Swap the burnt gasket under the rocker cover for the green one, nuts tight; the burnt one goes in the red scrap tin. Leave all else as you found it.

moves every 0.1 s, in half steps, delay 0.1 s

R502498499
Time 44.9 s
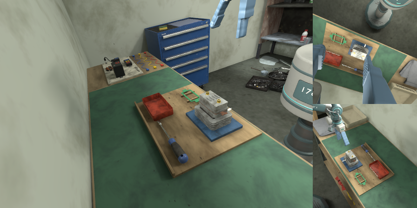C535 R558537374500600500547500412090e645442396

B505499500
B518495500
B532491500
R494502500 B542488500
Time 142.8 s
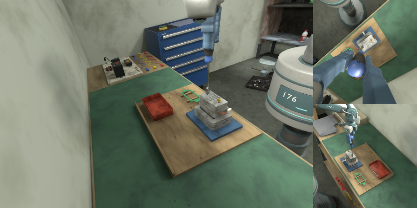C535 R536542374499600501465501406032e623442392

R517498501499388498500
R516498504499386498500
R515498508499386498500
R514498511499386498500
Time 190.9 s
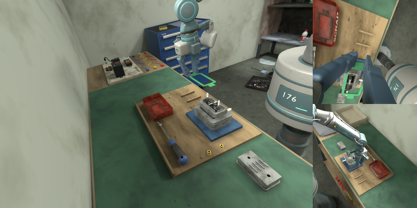C535 R532580403510599505592489537021e598455400

R524520413
R521538431
R513548461
R506546486
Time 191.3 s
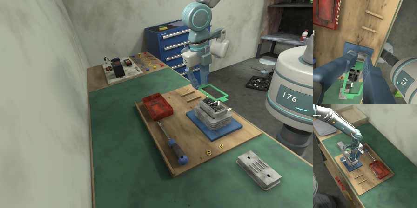C535 R536586389510599504592489537021e598455394

R502528499
R502508501
hold
hold
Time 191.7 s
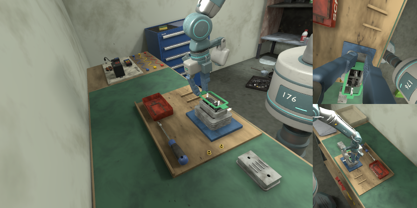C535 R536592388510599504592489537021e594458393

R503500497502500508500
R503502497505500515500
R505500496504500522500
R503498497504500520500
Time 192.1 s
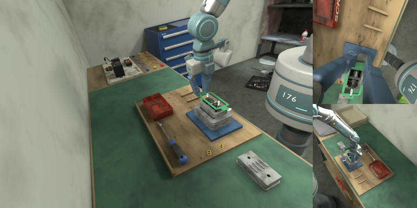C535 R536592388500600506593498536021e597456392

R502502499502500512500
R500506500502500506500
R502508501
R504506499
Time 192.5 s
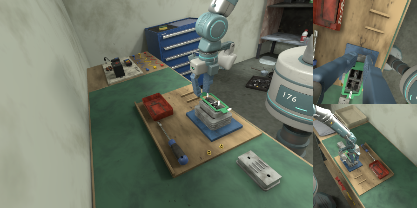C535 R536594388494600507593503536021e598455391

R502502499500502500500
R500498500499504498500
R502498499503504491500
R504500499506504484500
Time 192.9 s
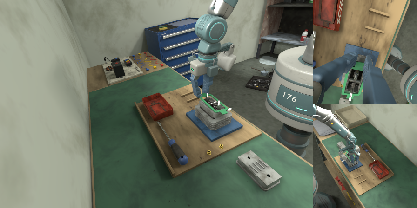C535 R536594388498600508594500535021e597456391

R502502499507502483500
R502500501504502486500
R501502502502500493500
R501502504499498498500
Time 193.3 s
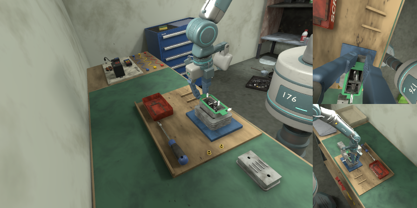C535 R536595388508599512593488534021e592460390

R501502502496498499500
R500504500496498499500
R502504499496500499500
R504502501498502499500
